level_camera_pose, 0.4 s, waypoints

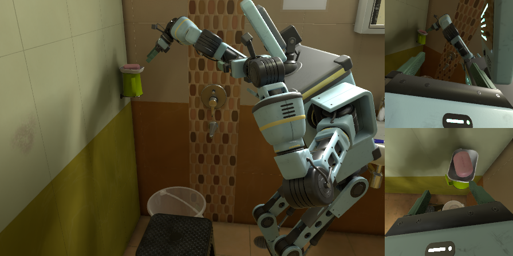R -224 317 1655, -70 71 -5, -9 -2 100, 93. L 144 208 1012, -22 7 97, 97 -11 22, 110. Camera 1480, 0 39 92, 100 1 0
R444579664430571495491498600093 L536552503478507597597489522110

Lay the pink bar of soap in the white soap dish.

R449579661431572495491498600110
